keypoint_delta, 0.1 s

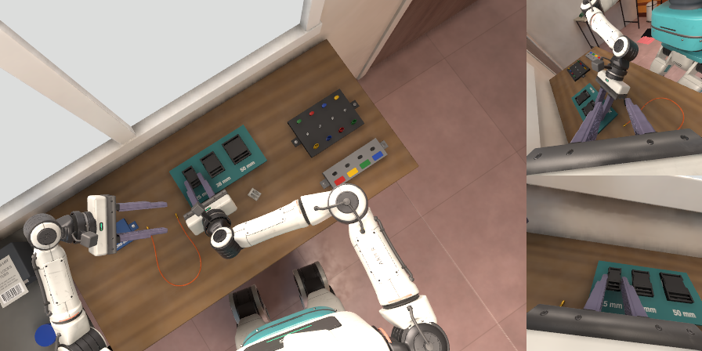R -199 1095 151, -42 63 66, 84 0 54, 32. L -255 955 42, 75 64 14, 0 21 -98, 53. Base. Camera 1902, 0 99 15, 100 0 0

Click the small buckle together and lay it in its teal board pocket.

R500501500487500492513500508 L500500500 B500500500
